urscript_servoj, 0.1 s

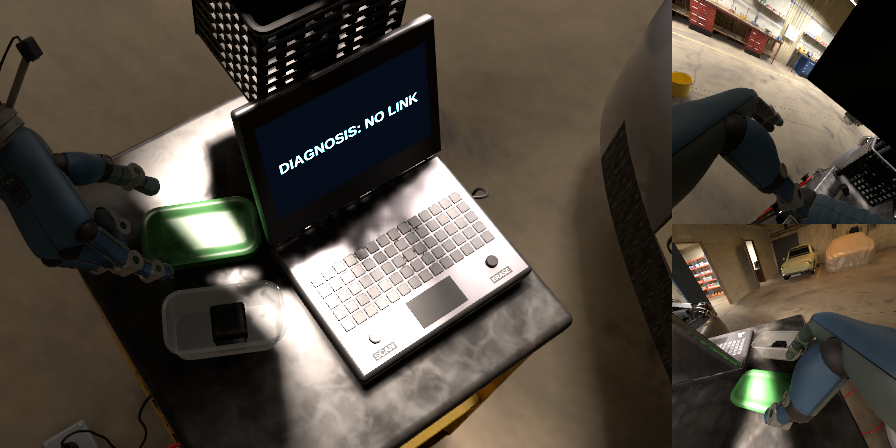R joints 111 -8 23 84 110 83 36, 691 -305 991, 50 -51 -70, -69 -72 4, 75, tips 26 6 198, 26 143 200, 11 70 119, -18 65 107. L joints 141 30 41 141 32 63 18, 630 80 1267, 54 -67 -51, -75 -65 6, 154, tips 26 17 196, 37 -167 199, 7 -168 200, -22 -169 194. Torso joints 373. Camera 377 -714 1988, 42 18 -89, 54 -84 8
servoj([1.9436, -0.1357, 0.3951, 1.4706, 1.9155, 1.4565, 0.6293]) # right
rq_move(130) # right
set_thumb([0.026, 0.006, 0.198]) # right
set_index([0.026, 0.143, 0.200]) # right
set_middle([0.011, 0.070, 0.119]) # right
set_ring([-0.018, 0.065, 0.107]) # right
servoj([2.4673, 0.5257, 0.7207, 2.4671, 0.5530, 1.0942, 0.3140]) # left
rq_move(0) # left
set_thumb([0.026, 0.017, 0.196]) # left
set_index([0.037, -0.167, 0.199]) # left
set_middle([0.007, -0.168, 0.200]) # left
set_ring([-0.022, -0.169, 0.194]) # left
set_torso([0.373])

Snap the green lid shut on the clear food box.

servoj([1.9135, -0.1486, 0.3898, 1.4357, 1.9211, 1.4496, 0.6881]) # right
rq_move(131) # right
set_index([0.027, 0.143, 0.200]) # right
servoj([2.4672, 0.5269, 0.7208, 2.4680, 0.5508, 1.0934, 0.3141]) # left
